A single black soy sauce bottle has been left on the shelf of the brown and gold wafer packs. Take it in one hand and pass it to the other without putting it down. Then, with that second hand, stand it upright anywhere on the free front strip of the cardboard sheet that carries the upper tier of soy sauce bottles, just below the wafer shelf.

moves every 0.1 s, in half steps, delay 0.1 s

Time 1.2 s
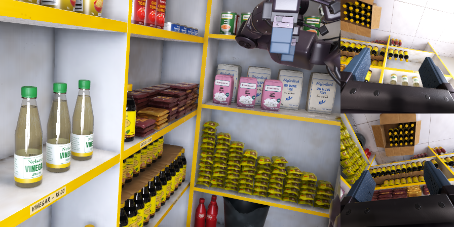C511 R598509557500600500468500405094e581486638 L558503449499600501469500405094e615474385

hold
R497508501 L497508501e484534496
R497520501499500497500e494510506 L498524499497500496500e458584493
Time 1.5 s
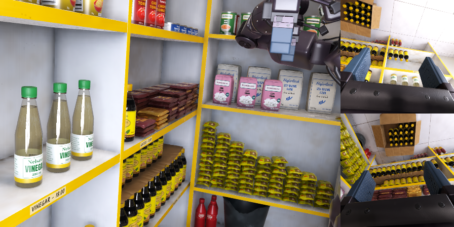C511 R599510557500600500468500405094e581487638 L558504449499600501469500405094e614476384

R496530500e490512506 L496538498497500494500e444614495
R498524499500500500500e490506502 L498528499499500497500e446616498
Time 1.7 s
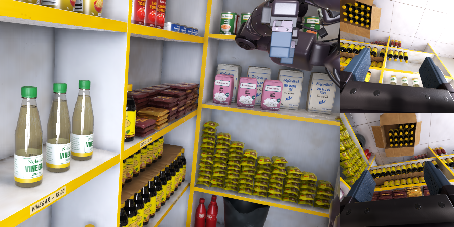C511 R598513557502600500468500405094e580488639 L558508449502600499469500405094e608488384

R505506498501500503500e495494497 L504502502503500504500e456592501
L504490502503500506500e474550502
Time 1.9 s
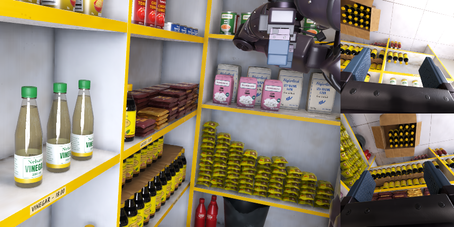C511 R598514557501600500468500405094e579488639 L558509449501600500469500405094e604498384

L502496501
R499502502500500500500
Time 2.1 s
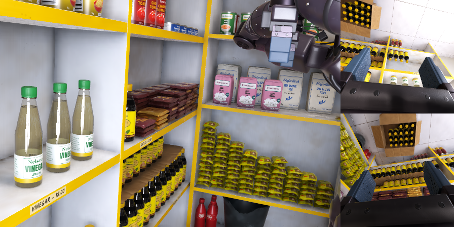C511 R599514557500600500468500405094e579487638 L558508449499600501469501405094e603500384

hold
R496504498499498502500 L497500501497502501500
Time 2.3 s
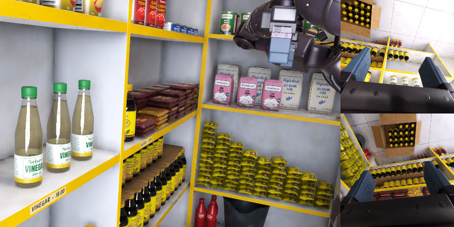C511 R598514557500600500468500405094e579487639 L558508449499600501469501405094e603500384

R477514488494486506500 L485506508491512504500e486484506
R456528476490474510500 L467514514483524507500e471474512
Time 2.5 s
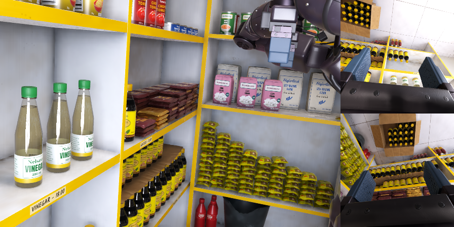C511 R597515556498600499472498404094e579489638 L557508449498600498466498406094e601499384

R444534472488468514500 L458518518479528509500
R443534472488468518500 L458518518478528511500
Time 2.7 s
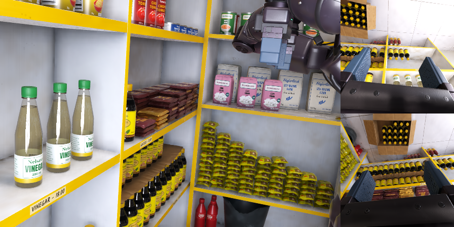C511 R591519553494600494483493402094e577494638 L553510451495599491457490410094e597496386

R444532472490468519500 L461516518478530511500
R445532475491468520500 L460516519476530510500
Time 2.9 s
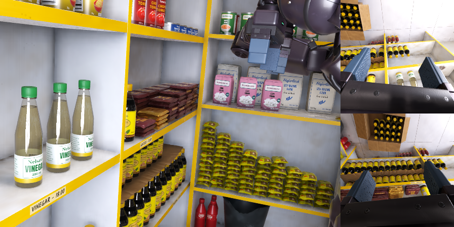C511 R585522550489599489495488401094e576499637 L549512453489598484448481417094e593494388

R446534478493468521500 L460518519476530510500
R449534482495468522500 L461518522478528511500
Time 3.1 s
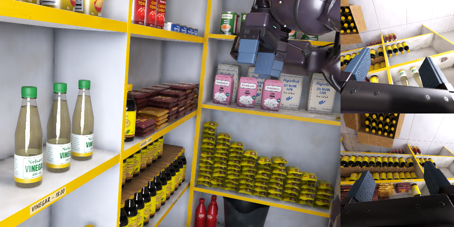C511 R580526548483597485508486401094e576503637 L545514455484596477440472425094e589492390

R450532482498468521500 L464518521478528511500
R449530484499470522500 L463520523478530511500
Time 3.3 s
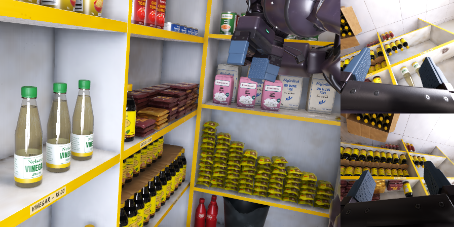C511 R575529546478596481520486403094e576507637 L541516458477593471435464434094e585491393

R451530485501470523500 L462520525479530509500
R455530487503470524500 L462518525479528509500
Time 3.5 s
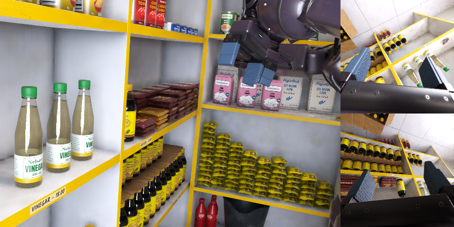C511 R569532544472594479532488406094e576509637 L537518460471590467429457444094e581489395

R456530488505470525500 L462518525478528511500
R457530491505470525500 L461522527478530511500
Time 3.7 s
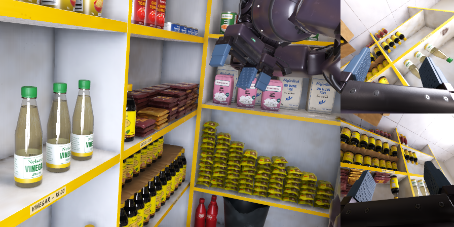C511 R565535543466591477543493410094e576512638 L533520463464586463426450455094e578488398

R459530492507470524500 L458522527478530511500
R461528493507472524500 L458522527476528510500
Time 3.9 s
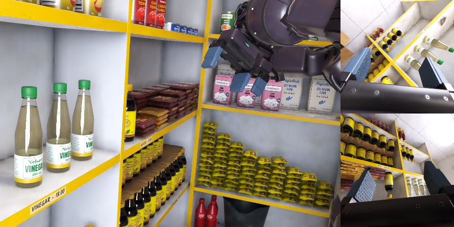C511 R560538542461589475553499415094e577514638 L528522466457581461424444468094e574487401

R464528492509472525500 L461520527476528510500
R465528493510472524500 L463520528478530511500
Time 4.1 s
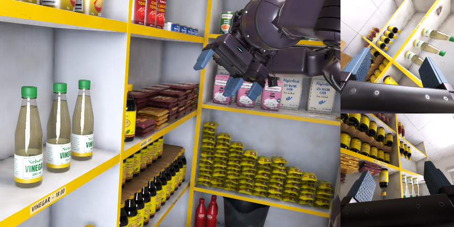C511 R556541541456586473561507421094e577515638 L524524468450576458423439481094e571486404

R467526494512472524500 L464522529479530509500
R469526495512474524500e503502504 L465524527479528509500
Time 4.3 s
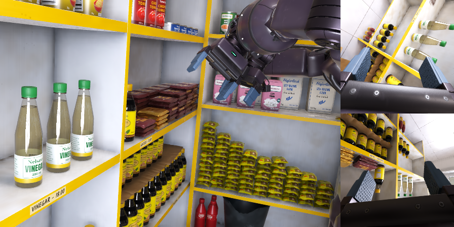C511 R553544540451583472568516428094e577516639 L520527471443571459424435494094e568486406

R471528496515474524500 L467524528478530511500
R472526497515474524500 L470522527478530511500
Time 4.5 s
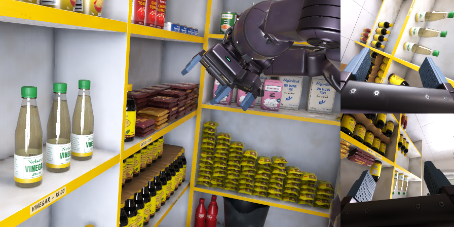C511 R550547540447580471573525436094e578516639 L517529474436565460427432507094e565486409

R474524497515474524500 L471522528478530511500
R476524498516474525500 L471522528478528511500
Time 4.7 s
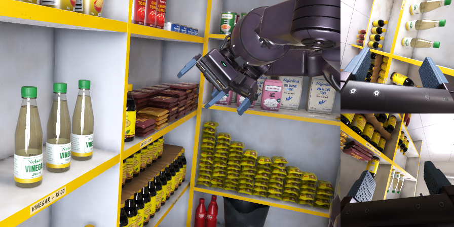C511 R547549539443577470576535445094e578517639 L514531477429559462431431520094e563486411

R477526497516474525500 L474522527479528509500
R480526496517476523500 L478522524479530509500e486512513
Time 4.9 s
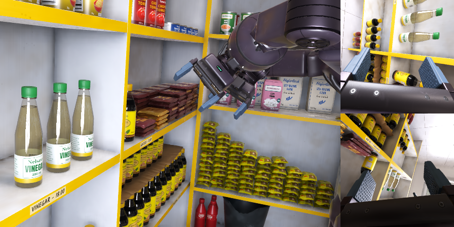C511 R545552539439573469577545455094e578518639 L511534480423554465436430532094e561486413

R481524497517476523500e500500500 L482520525478530511500
R481524497519476524500 L482520525476530510500
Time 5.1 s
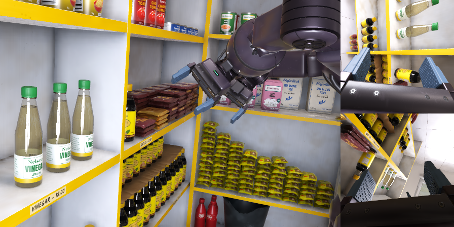C511 R543555539436570468577553464094e578518639 L509536483418548469443431545094e559488415

R483520498519476524500 L484516525478528511500
R488524498520476522500 L485520524479528509500
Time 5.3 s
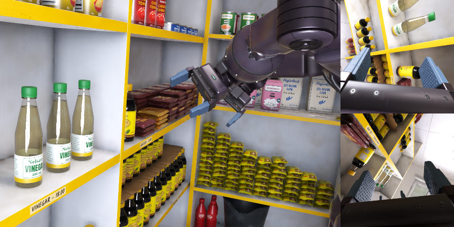C511 R541557538433567467574562475094e578518639 L507538485413543474451433556094e558488416

R486526497522478523500 L485520524479530509500e494512508
R488524496522478523500 L488516523476530510500e495512502
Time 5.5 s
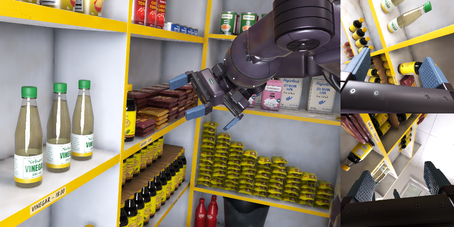C511 R539560538430564467570570486094e578518639 L505540488410538480459437566094e557489417

R491520495522478523500 L490512522476530510500
R492524498522478523500 L489514524478528511500
